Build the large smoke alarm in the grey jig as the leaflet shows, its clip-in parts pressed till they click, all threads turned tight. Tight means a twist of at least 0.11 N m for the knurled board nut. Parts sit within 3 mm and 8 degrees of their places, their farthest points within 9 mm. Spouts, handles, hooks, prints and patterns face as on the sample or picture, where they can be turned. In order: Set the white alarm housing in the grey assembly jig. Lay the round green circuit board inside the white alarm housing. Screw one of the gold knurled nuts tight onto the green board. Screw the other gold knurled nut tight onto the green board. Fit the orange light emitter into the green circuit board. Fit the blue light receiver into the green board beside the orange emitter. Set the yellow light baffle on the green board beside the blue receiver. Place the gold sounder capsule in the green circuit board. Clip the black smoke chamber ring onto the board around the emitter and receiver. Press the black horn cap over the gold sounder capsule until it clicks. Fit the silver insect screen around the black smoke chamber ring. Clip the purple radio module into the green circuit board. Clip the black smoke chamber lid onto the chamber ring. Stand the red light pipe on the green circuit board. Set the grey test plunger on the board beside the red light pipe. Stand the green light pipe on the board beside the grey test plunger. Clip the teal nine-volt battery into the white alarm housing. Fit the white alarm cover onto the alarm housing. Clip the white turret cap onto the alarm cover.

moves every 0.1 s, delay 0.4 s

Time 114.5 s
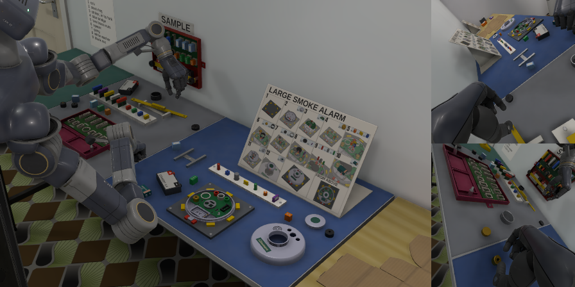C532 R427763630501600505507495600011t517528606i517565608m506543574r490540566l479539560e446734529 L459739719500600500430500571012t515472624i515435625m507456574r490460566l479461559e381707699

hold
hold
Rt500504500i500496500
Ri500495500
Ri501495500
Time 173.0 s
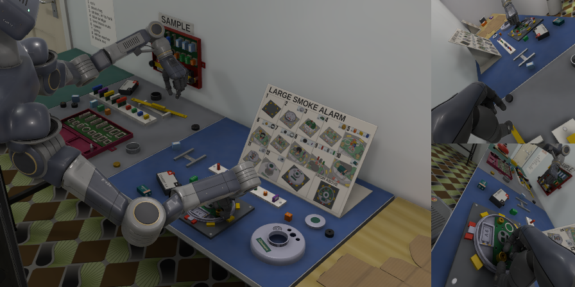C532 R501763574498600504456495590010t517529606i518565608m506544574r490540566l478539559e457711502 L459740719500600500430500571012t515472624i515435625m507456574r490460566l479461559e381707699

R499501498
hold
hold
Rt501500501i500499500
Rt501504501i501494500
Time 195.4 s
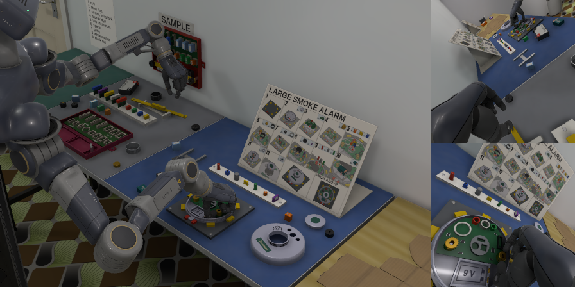C532 R501763572504600501583496555011t517529606i517565608m506544572r490540564l478540556e444717486 L458739718500600500430500571012t515472624i515435625m507456574r490460566l479461559e381707699

R493500507500461501500
R490500508501467501500t500505500i501494499l501499501
R487500509501481501500i501495500
Rt500501500i500501500
R486500507t500502499i500498499m500500499r500500499
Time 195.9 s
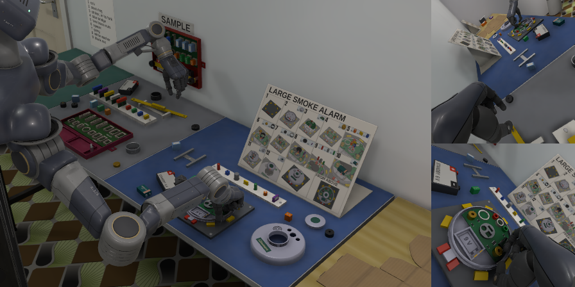C532 R504763570503600503530496595011t518529606i517565608m506543574r490540566l478540558e447707483 L459739718500600501430500571012t515472624i515435625m507456574r490460566l479461559e381707699

Rt500502499i500498499m500500497r500500498l500501498
Rt500503499i500496499r500500497l500500498
Rt501504498i501495498m500500497r500500497l500500497
Rt502506497i501494497m500500497r500500497l500500498
R497501500500506501500i501493497m500500497r500500497l501501498
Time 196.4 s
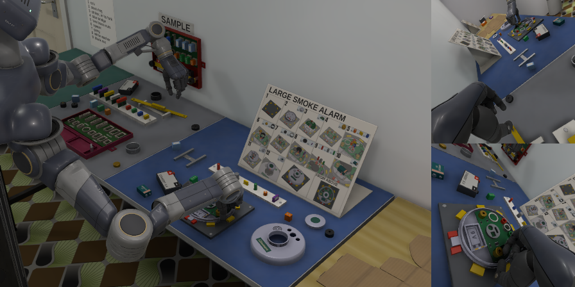C532 R503763572501600505507495600004t518533605i518560607m506543574r490540566l479539559e449709487 L459739718500600500430500571012t515472624i515435625m507456574r490460566l479461559e381707699

R497502500500519501500t501507497m500500497r500500497l501501498
R497502499499529500500e493492486
R497502499499532500500t502508496i502492496m500500497r500501498l500500498
R497502499500533501500
R497502500500533501500t502509496i501491496m500500497r500501498l500501498
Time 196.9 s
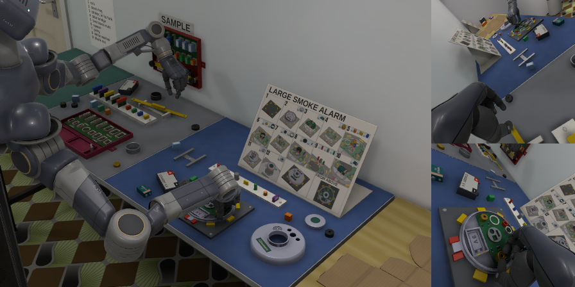C532 R502763573501600505514495599004t517533606i518560608m506543569r490540561l479540555e449709487 L459739718500600500430500571012t515472624i515435625m507456574r490460566l479461559e381707699

R497502501500533500500
R497502501500533500500i501491496m500501498r499501498l500501498
R498502501500534500500
R498502501500534500500
R498502501500534500500t502508496m500501499r500501499l500501499
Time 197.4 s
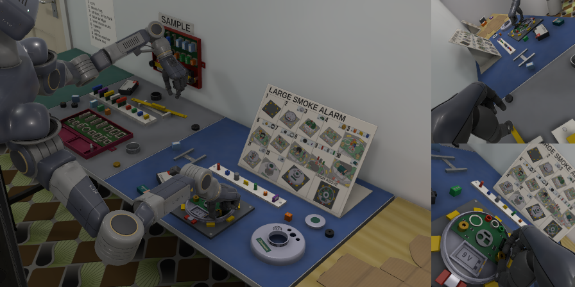C532 R502763572503600503567496574004t517533606i518560608m506544565r491541558l479541553e446706481 L459739718500600500430500571012t515472624i515435625m507456574r490460566l479461559e381707699

R498503501500534500500
R498503501500534499500i501492496r500501499e510514530
R499502501500533500500
R499502501500527500500
R500502501500515500500
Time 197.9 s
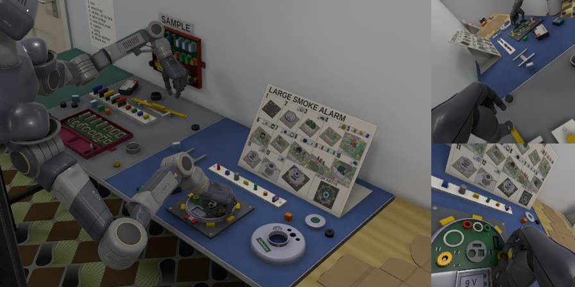C532 R501763571504600501598496521004t517533606i518560608m506545563r490542556l478542551e446717489 L458739718500600500430500571012t515472624i515435625m507456574r490460566l479461559e381707699

hold
hold
R500502501500508500500
R500502501500513500500
R500502501500510500500
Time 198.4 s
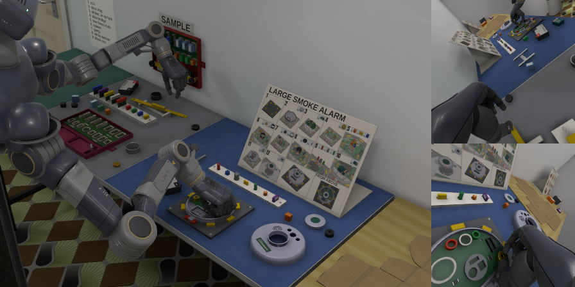C532 R500763571504600499598496479005t516533606i518560608m506545562r490543556l478542551e450722502 L458739718500600500430500571012t515472624i515435625m507456574r490460566l479461559e381707699

hold
hold
Rt503506497i501494497
Rt501502499i500498499
Rt500499500i500501500
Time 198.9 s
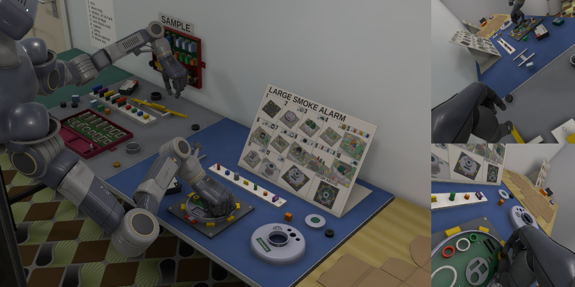C532 R500763571504600499594496467005t516533606i518560608m506545562r490543556l478542551e451723505 L458739718500600500430500571012t515472624i515435625m507456574r490460566l479461559e381707699

Rt500497500i500502500
Rt500496502i499504500
Rt500496501
Rt500498500
hold
R499500498500498499500t500501499
R500500499500484500500e497494483
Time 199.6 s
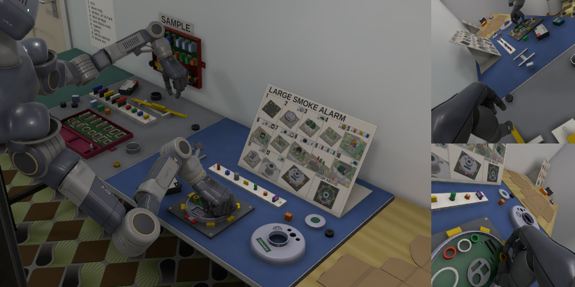C532 R501764572504600499594496467009t515530607i518562607m506545562r490543556l478542551e451723506 L459739719500600500430500571012t515472624i515435625m507456574r490460566l479461559e381707699

R501500499500468500500
R501499498500461500500e489487462
R500499499500460500500i500501500m500500501
R500499500500460500500r500500501l500500501e491481469
R500498500501462500500t501500500m500499505r500498503l500499501
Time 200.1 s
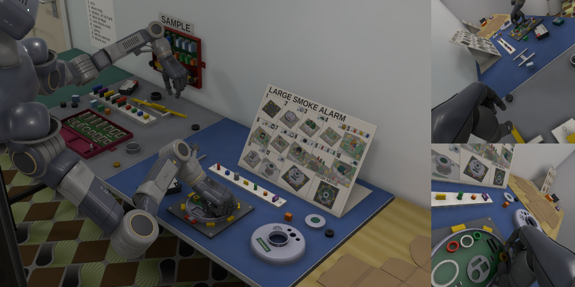C532 R501764572504600499598496483010t515529606i518564607m506545562r490543556l478542551e450722503 L458739719500600500430500571012t515472624i515435625m507456574r490460566l479461559e381707699

R500498499501476499500m500499505r500497503l501497503
R499499500m500499505r500498503
hold
Rt501504500i500496500m500499507r500500507l500500507
Ri500495500l500500506
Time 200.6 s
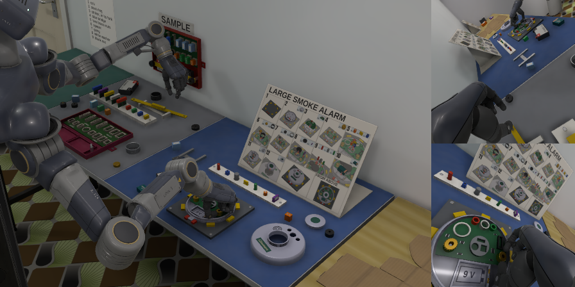C532 R501763572504600502586496551011t516530606i517565608m506545565r490541558l478542551e445713485 L459739718500600500430500571012t515472624i515435625m507456574r490460566l479461559e381707699

Rt501504500i501495500
Rt501498500i501494499
Ri501494500
Ri500499500
Rt501509496i502492495m500501498r500500499l501500499
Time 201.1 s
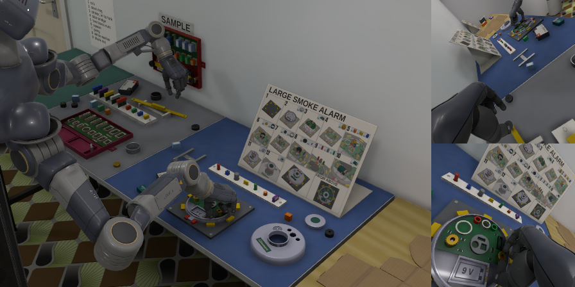C532 R502763572505600502585495553006t517532606i518563608m506543574r490540565l478539559e445712484 L459739718500600500430500571012t515472624i515435625m507456574r490460566l479461559e381707699

Rt502519491i504484489m500500497r500500497l501500497
R498500501500501501500t503524486i505478483m500500497
R498500501500507501500i505478484m500500497r500500497
R498501501500515500500t503524485i505477483m500500497r500500497l501500498
R498501501500518499500m500500497l501500498e503511512
R498501501500519500500m500500497r500500497l500500498
